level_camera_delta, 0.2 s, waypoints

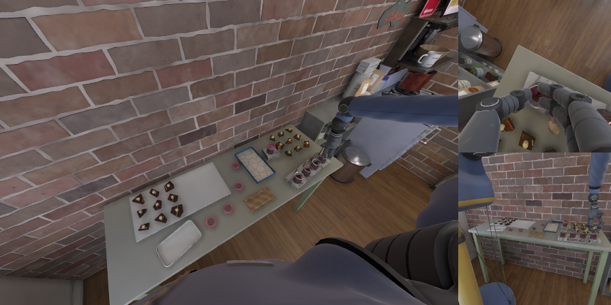R 623 776 659, 23 97 5, -56 17 -81, 10, tips 0 -16 177, 15 15 178, -15 18 179. Base. Camera 883, 0 76 65, 100 1 0

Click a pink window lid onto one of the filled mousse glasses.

R500500500500500500504t500497500i500502500m500500500 B500500500
